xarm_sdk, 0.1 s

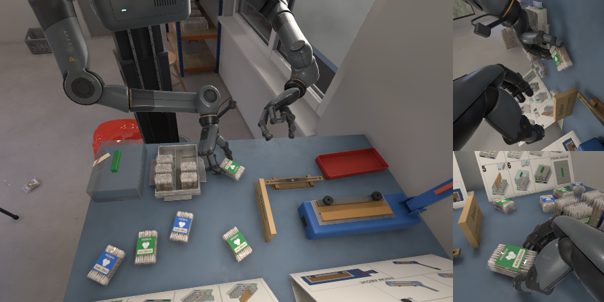R 541 33 24, 57 30 -76, 47 -88 1, 46, tips 17 14 124, 26 76 125, 6 76 125, -13 40 66. L 601 177 153, 82 -38 -43, 43 90 1, 52, tips 17 -12 124, 27 -81 125, 6 -81 125, -13 -40 67. Camera 869 -224 617, -49 39 -78, 53 84 8
right.set_servo_cartesian([541.2, 33.4, 24.4, 179.5, -40.1, 28.4])
right.set_gripper_position(405)
right.move_thumb(16.6, 13.6, 123.8)
right.move_index(26.2, 75.8, 124.7)
right.move_middle(5.6, 75.8, 124.7)
right.move_ring(-13.1, 40.1, 66.5)
left.set_servo_cartesian([601.1, 177.3, 152.9, 178.1, 64.6, 152.9])
left.set_gripper_position(460)
left.move_thumb(16.9, -12.1, 123.6)
left.move_index(26.6, -80.6, 124.9)
left.move_middle(5.6, -80.6, 124.8)
left.move_ring(-13.1, -40.4, 66.7)

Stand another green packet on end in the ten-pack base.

right.set_servo_cartesian([541.1, 33.5, 24.4, 179.5, -40.1, 28.4])
right.set_gripper_position(261)
right.move_thumb(17.5, 26.7, 121.8)
right.move_index(26.1, 72.6, 124.2)
right.move_middle(5.6, 72.5, 123.2)
right.move_ring(-13.1, 40.1, 64.0)
left.set_gripper_position(466)
left.move_thumb(16.8, -12.1, 123.6)
left.move_index(26.4, -80.8, 124.9)
left.move_middle(5.6, -80.7, 124.8)
left.move_ring(-13.2, -40.6, 66.2)
